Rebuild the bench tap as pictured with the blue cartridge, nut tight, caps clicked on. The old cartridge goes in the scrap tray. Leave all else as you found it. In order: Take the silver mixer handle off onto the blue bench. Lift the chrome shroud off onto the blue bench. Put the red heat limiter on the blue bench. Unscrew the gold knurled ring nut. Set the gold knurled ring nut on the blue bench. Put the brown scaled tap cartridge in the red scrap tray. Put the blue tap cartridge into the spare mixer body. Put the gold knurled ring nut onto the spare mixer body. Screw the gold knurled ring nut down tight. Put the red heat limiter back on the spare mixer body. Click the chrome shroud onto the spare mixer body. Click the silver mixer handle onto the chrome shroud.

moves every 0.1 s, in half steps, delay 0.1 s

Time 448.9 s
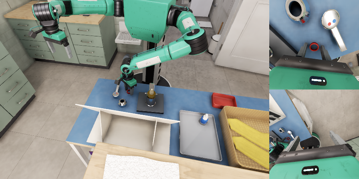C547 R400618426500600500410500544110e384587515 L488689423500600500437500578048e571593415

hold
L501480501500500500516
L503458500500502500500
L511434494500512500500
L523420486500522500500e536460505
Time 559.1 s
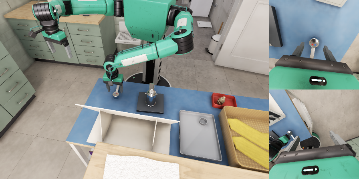C547 R400618426500600500410500544110e384587515 L467678414500600500402500517070e556595417

L504530501501496501500
L504542501
L503540500
L501532501e490514502
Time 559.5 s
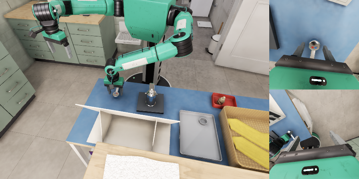C547 R400618426500600500410500544110e384587515 L467685414500600501401500515066e556598417

L501518501e490506502
L501506501e494510500
hold
hold
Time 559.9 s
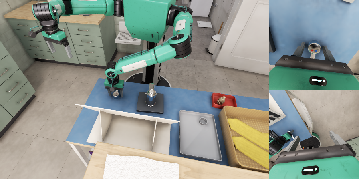C547 R400618426500600500410500544110e384586515 L467688414500600501401500515066e555600417

hold
L501498501497500500463
hold
L503498503500500500500
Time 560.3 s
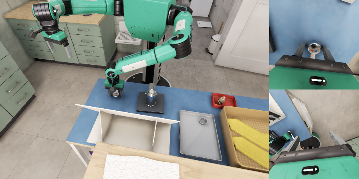C547 R400618426500600500410500544110e384586515 L467688414500600500401500515052e555600417

hold
hold
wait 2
L510484498
L520466496
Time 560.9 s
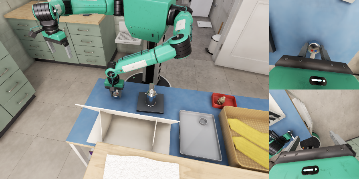C547 R400618426500600500410500544110e384586515 L467688414500600500401500515044e555600417

L532440491
L545418489e547456496
L550404486500498500500e555448498
L556402485e558448501
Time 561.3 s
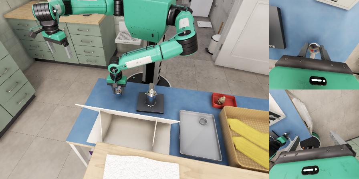C547 R400618426500600500410500544110e384586515 L474677412500600500401500515044e563594416

L560404484e564452503
L564408482e567458506
L572416479e571466507
L582426477501498499500e577472510
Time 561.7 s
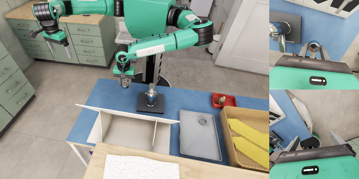C547 R400618426500600500410500544110e384587515 L486657408500600499401500515044e577583416

L592444475e586482512
L600462471e589492515
L603484471500498500500e589506515
L598502474e580514515
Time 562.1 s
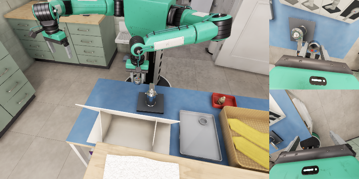C547 R400618426500600500410500544110e384587515 L505645402500600500401500514044e596578419

L575516478
L549522487
L524520494
L508512499
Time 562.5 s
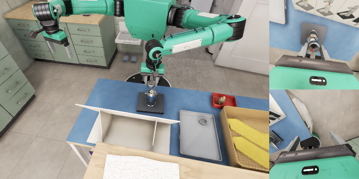C547 R400618426500600500410500544110e384586515 L521648397499600500401499513044e611581422

L501506501
L500502503
L500500503
hold
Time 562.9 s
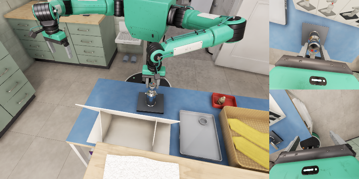C547 R400618426500600500410500544110e384586515 L522651396500600500401500513044e611583422

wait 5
L497496503
hold
L500498503
hold
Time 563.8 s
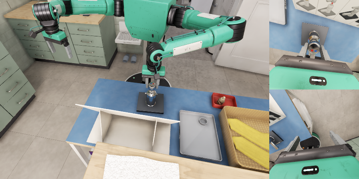C547 R400618426500600500410500544110e384586515 L522651397500600500401500513044e611583422

hold
L500510503
L500522503501502499500
L501526501
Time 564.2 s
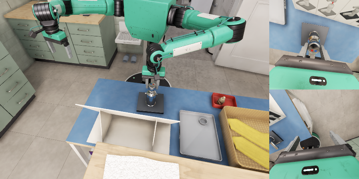C547 R400618426500600500410500544110e384586515 L522653397500600500401500514044e611583422

L501522501
L502518504
L500512503
hold
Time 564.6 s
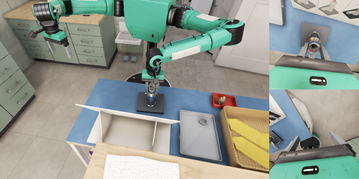C547 R400618426500600500410500544110e384586515 L522658397500600500401500514044e610586421

L500502503
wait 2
L500504503
L500508503
L500512503e494502498
L500518503e494504498
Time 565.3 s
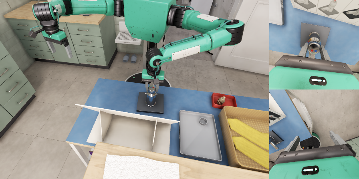C547 R400618426500600500410500544110e384586515 L522658397500600500401500514044e610586421

L500522503e493508496
L500526503
L500524503
hold
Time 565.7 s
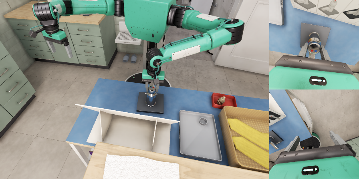C547 R400618426500600500410500544110e385587514 L522658397500600499401500514044e610585421

L500520503501500499500
hold
L500518503
L500512503
L500504503
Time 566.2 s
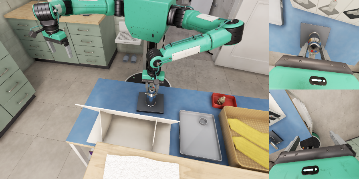C547 R400618426500600500410500544110e385587514 L522659397500600500401500514044e610586421

L500496503
L500492503
L500490503
hold
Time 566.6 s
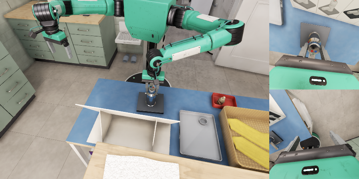C547 R400618426500600500410500544110e384587515 L522659397500600500401500514044e611586421

hold
L500494503
L500498503
L500500503
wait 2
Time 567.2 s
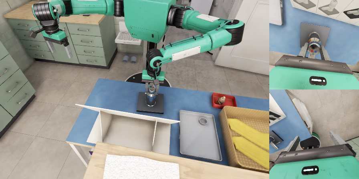C547 R400618426500600500410500544110e384586515 L522659397500600500401500514044e611586421

L500500503500500500516
hold
hold
hold
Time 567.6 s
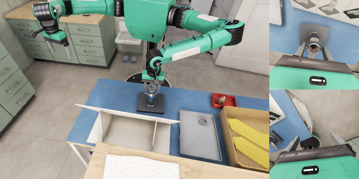C547 R400618426500600500410500544110e384587515 L522659397500600500401500514060e611586421

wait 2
L501480501500500500531
L500456503
L503424508e503470508
L507402517e506458514
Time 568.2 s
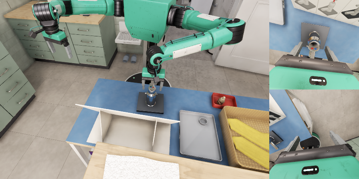C547 R400618426500600500410500544110e384587515 L522653397500600500401500514091e611585421

L515394532e518458519
L521400545e524462521
L524416551
L521434548
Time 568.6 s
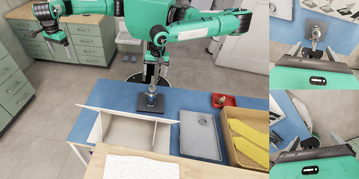C547 R400618426500600500410500544110e384586515 L526631404499600500401500514091e616576426

L515468535
L508496521
L503506508
hold
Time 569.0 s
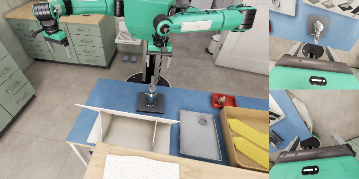C547 R400618426500600500410500544110e384587515 L529626410500600500401500514091e620573428

hold
hold
hold
hold
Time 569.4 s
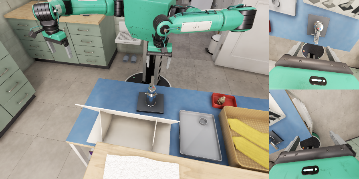C547 R400618426500600500410500544110e384587515 L529626410500600500401500514091e620573428

hold
hold
hold
hold
